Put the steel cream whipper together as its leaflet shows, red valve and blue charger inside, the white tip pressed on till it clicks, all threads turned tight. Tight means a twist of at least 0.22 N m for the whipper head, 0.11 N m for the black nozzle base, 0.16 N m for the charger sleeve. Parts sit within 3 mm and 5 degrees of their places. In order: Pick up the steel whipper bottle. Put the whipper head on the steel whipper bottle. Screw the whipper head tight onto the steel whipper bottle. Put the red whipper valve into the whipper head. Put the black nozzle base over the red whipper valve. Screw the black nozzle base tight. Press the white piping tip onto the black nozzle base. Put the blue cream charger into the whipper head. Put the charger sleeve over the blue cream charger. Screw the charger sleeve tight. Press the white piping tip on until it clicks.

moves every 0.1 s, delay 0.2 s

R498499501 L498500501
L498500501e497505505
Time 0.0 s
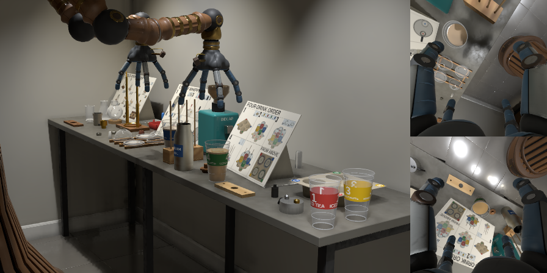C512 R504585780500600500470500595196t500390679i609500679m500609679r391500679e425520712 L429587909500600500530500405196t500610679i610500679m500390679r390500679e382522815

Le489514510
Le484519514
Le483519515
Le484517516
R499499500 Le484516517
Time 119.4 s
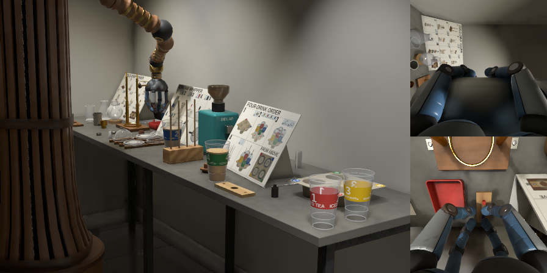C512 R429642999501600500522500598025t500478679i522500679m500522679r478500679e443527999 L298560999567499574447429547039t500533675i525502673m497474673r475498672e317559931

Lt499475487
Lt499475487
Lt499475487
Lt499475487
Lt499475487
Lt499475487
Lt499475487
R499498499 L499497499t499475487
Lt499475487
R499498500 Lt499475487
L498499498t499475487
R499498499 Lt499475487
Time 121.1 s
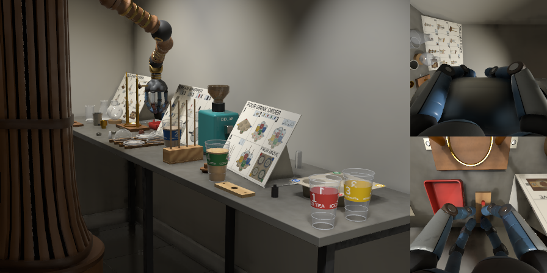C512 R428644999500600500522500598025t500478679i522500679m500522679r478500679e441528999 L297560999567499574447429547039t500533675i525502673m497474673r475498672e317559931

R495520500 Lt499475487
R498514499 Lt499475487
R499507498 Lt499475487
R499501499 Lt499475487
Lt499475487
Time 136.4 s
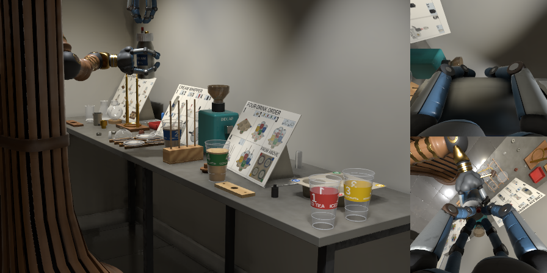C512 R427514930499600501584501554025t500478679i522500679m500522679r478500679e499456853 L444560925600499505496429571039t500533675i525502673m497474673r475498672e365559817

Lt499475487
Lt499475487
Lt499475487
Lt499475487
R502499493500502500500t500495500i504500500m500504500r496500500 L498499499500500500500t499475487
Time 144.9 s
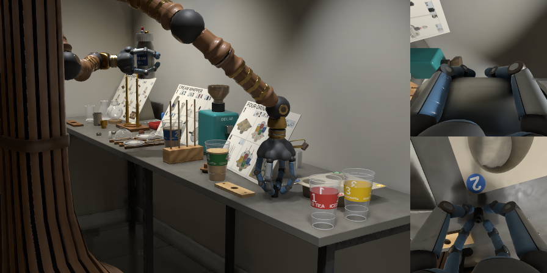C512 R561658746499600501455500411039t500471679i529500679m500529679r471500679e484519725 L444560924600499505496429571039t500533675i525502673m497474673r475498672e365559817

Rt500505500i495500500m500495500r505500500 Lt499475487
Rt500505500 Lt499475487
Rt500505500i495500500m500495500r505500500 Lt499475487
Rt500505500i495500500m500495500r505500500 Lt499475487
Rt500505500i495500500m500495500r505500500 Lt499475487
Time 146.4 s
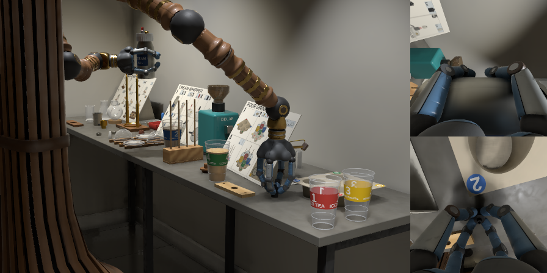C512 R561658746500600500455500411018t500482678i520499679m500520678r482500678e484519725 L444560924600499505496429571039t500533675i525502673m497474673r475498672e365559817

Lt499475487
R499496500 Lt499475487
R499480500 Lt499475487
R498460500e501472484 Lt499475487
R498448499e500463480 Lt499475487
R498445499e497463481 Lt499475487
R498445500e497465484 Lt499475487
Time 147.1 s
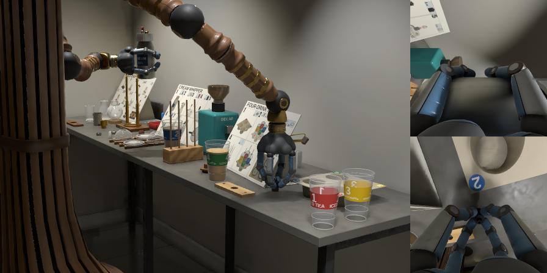C512 R561650746500600500455500411018t500482678i520499679m500520678r482500678e483513720 L445560924600499505496429571039t500533675i525502673m497474673r475498672e365559817

R499444500e497465486 Lt499475487
R499444501e497465488 Lt499475487
R498444500e496466489 Lt499475487
R498444500e494467490 L498498500t499475487
R498445500e494467492 Lt499475487
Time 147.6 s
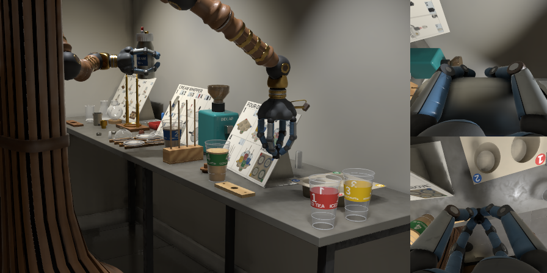C512 R561621746501600500455500411018t500482678i520499679m500520678r482500678e481491710 L444560924600498505496429571039t500533675i525502673m497474673r475498672e365559817

R497444503e496466494 Lt499475487
R495445505i476501486r521499488e494468495 Lt499475487
R491447511e495469497 Lt499475487
R486450516500497501500e493469497 Lt499475487
R481454523500481501500e493472498 Lt499475487
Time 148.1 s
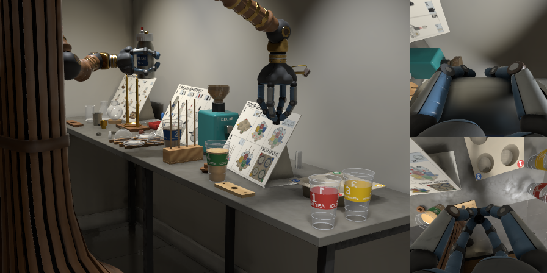C512 R560591747501600500455500411018t500482678i520500679m500520678r482500678e476471705 L444560924600498505496429571039t500533675i525502673m497474673r475498672e365559817

R478459528500462501500e494477499 Lt499475487
R474467533500453501500e496483500 Lt499475487
R471472536500452501500e498484502 Lt499475487
R470477539501451501500e500488503 Lt499475487
R469480540501451501500e502492504 Lt499475487
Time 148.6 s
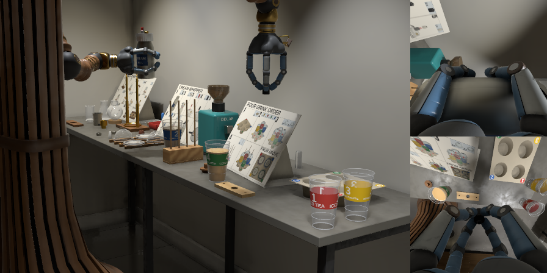C512 R550568760501600499500499400018t500482678i519500679m500520678r482500678e472455704 L444560924600498505496429570039t500533675i525502673m497474673r475498672e365559817

R469480540500451501500e505492506 Lt499475487
R469480541500451501500e507493507 Lt499475487
R469481541500451501500e508495507 Lt499475487
R469481540500452501500e510493510 Lt499475487
R469481540501452501500e511494511 Lt499475487
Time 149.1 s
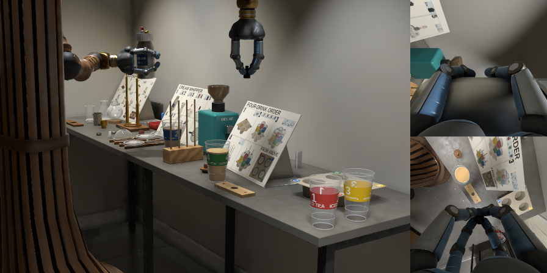C512 R534557781501600499580499440018t500482678i519500679m500520678r482500678e473448706 L444560924600498505496429570039t500533675i525502673m497474673r475498672e365559817

R468481540501452501500e513496513 Lt499475487
R468481540500452501500e515496514 Lt499475487
R469481540500452501500e518497518 Lt499475487
R469481540500452501500e519498519 Lt499475487
R469481540500452501500e520498520 Lt499475487
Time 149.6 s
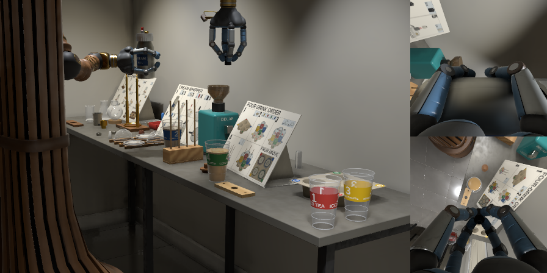C512 R518547803501600500596499527018t500482678i519500679m500520678r482500678e479444712 L444560924600498505496429570039t500533675i525502673m497474673r475498672e365559817

R469481540500452501500e522499524 Lt499475487
R469481540500452500500t501515492r521499487e523500526 Lt499475487
R469481539501452500500e522500529 Lt499475487
R469481539500452501500e524501532 Lt499475487
R469481539500452501500e524501536 Lt499475487
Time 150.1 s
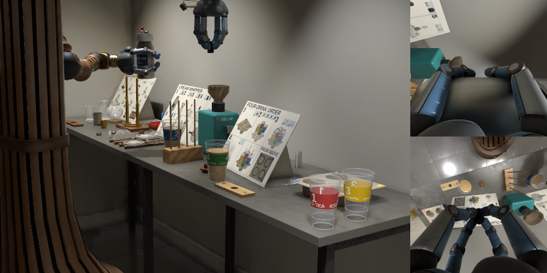C512 R502537825501600500537500593018t500482678i519500679m500520678r482500678e490442725 L444560924600499505496429570039t500533675i525502673m497474673r475498672e365559817

R468482540500452501500e525504539 Lt499475487
R469482540500453500500e524504542 Lt499475487
R469481540501453500500e522504544 Lt499475487
R469481539500452501500e521505547 Lt499475487
R468481539500452501500e519506550 Lt499475487
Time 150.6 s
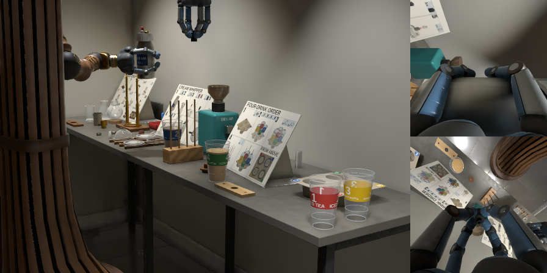C512 R486527847501600500449501586018t500482679i519500679m500520678r482500678e503441746 L444560924600499505496429570039t500533675i525502673m497474673r475498672e365559817

R468482539500452500500e517506552 Lt499475487
R469481539501452500500e513506554 Lt499475487
R469482540501452501500e511508554 Lt499475487
R468482539500452500500e508508557 Lt499475487
R467483539500452500500e504506559 Lt499475487
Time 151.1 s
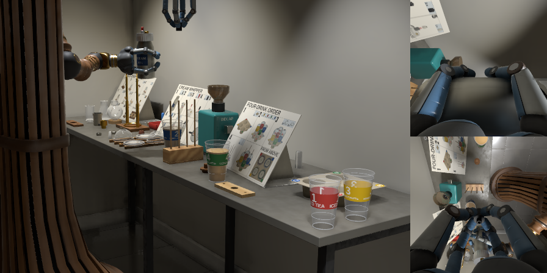C512 R470517869500600500401500511018t500482679i519500679m500520678r482500678e513443775 L444560924600499505496429570039t500533675i525502673m497474673r475498672e365558817

R466485539501452500500e501509558 Lt499475487
R465488539501453500500e498511558 Lt499475487
R465490537501453500500e493510559 Lt499475487
R464492537500453500500e491510557 Lt499475487
R463494536501454500500e488513556 Lt499475487
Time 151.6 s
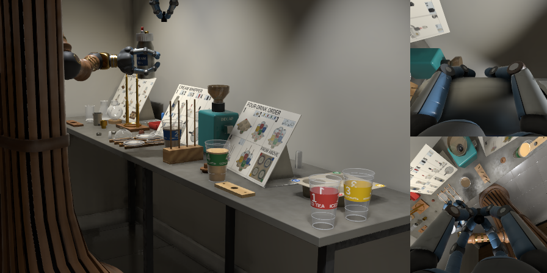C512 R453509891500600500431500428018t500482679i519500679m500520678r482500678e514447808 L444560924600499505496429571039t500533675i525502673m497474673r475498672e365558817

R462496535501454500500e485514554 Lt499475487
R463498534501455500500e482512551 Lt499475487
R468499528501462500500e483511542 Lt499475487
R475499521501471500500e486508531 Lt499475487
R486499511501484500500 Lt499475487
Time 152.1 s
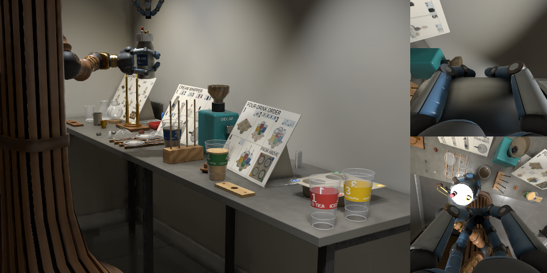C512 R434506911500600499512499401018t500482679i519500679m500520678r482500678e506452839 L444560924600499505496429571039t500533675i525502673m497474673r475498672e365558817

R494500503501495500500 Lt499475487
Lt499475487
Lt499475487
R499499499 Lt499475487
Lt499475487
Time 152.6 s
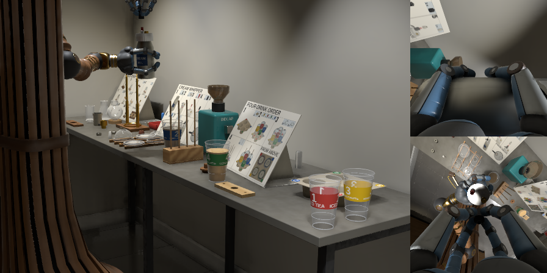C512 R428506917500600500539500408018t500482679i519500679m500520678r482500678e502454848 L444560924600498505496429571039t500533675i525502673m497474673r475498672e365558817

Lt499475487
Lt499475487
Lt499475487
Lt499475487
R498500501 Lt499475487
R498505511 Lt499475487
R497512522 Lt499475487
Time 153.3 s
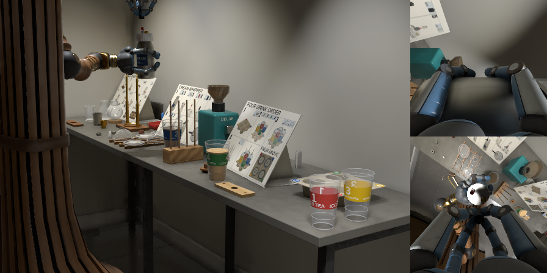C512 R428506917500600500538500408018t500482679i519500679m500520678r482500678e502454847 L444560924600498505496429571039t500533675i525502673m497474673r475498672e365558817

R496515526 Lt499475487
R496514524 Lt499475487
R497512515e495506509 Lt499475487
R498511506e499503502 Lt499475487
R498510500e501506500 Lt499475487
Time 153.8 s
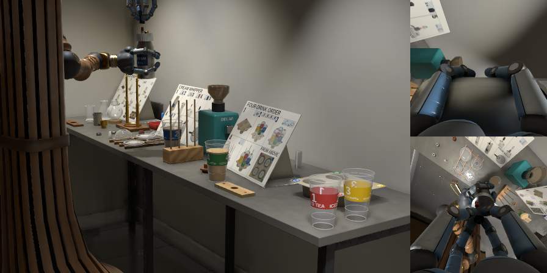C512 R427512927500600499538500408018t500482679i519500679m500520678r482500678e499458854 L444560924600499505496429571039t500533675i525502673m497474673r475498672e365558817

R499509498e502508499 Lt499475487
R499506499 Lt499475487
Lt499475487
Lt499475487
Lt499475487
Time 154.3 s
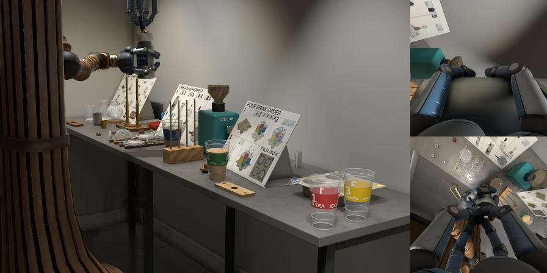C512 R427518929500600500538500408018t500482679i519500679m500520678r482500678e499460855 L444560924600499505496429571039t500533675i525502673m497474673r475498672e365558817

R498499499 Lt499475487
R498501499 Lt499475487
R498503499 Lt499475487
R498505499 Lt499475487
R498505500t501516491i476500485m501476486r521500488 Lt499475487
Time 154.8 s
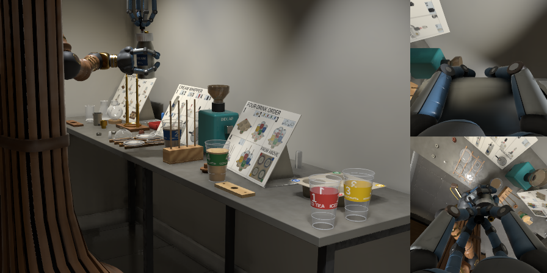C512 R427518929500600500538500408018t500482679i519500679m500520678r482500678e499461855 L444560924600498505496429571039t500533675i525502673m497474673r475498672e365558817

R499505500 Lt499475487
R498505499 Lt499475487
R498504499 Lt499475487
R498504499 Lt499475487
Lt499475487
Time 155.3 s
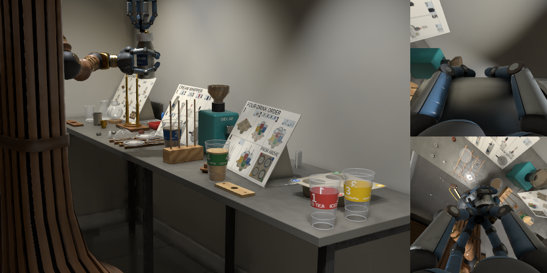C512 R427521929500600500538500408018t500482679i519499678m500520678r482500678e499462855 L444560924600499505496429570039t500533675i525502673m497474673r475498672e365558817

R498499499 L498499500500500500500t499475487
Lt499475487
Lt499475486
R499499499 Lt499475487
Lt499475487
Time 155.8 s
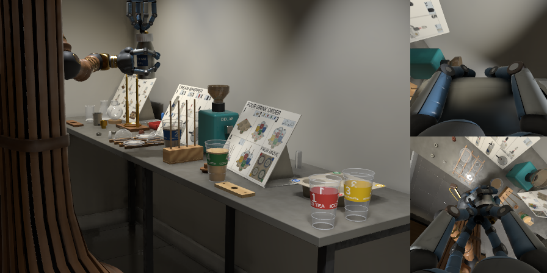C512 R427522929500600500538500408018t500482679i519499678m500520678r481500679e499463855 L444560924600498505495429570039t500533675i525502673m497474673r475498672e365558817

Lt499475487
R499499500500502500500 Lt499475487
R499499500500518500500 Lt499475487
R499499500500537500500e500495499 Lt499475487
R499499499500546500500 Lt499475487
R499499499500548500500e500492498 Lt499475487
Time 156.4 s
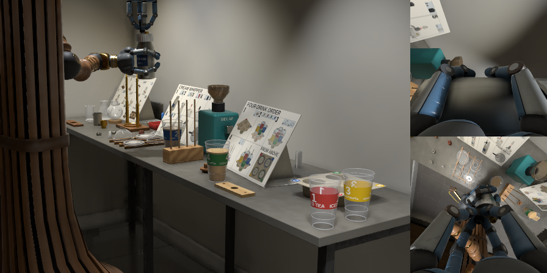C512 R427522929500600500520500402018t500482679i519499678m500520678r481500679e499463855 L444560924600498505496429570039t500533675i525502673m497474673r475498672e365558817

R499499499500549500500 Lt499475487
R499499500500549500500e499490499 Lt499475486
R499499500500548500500 Lt499475486
R499499499500548500500t501516491i477501486r522499487e499489498 Lt499475487
R499499499500548500500 Lt499475487
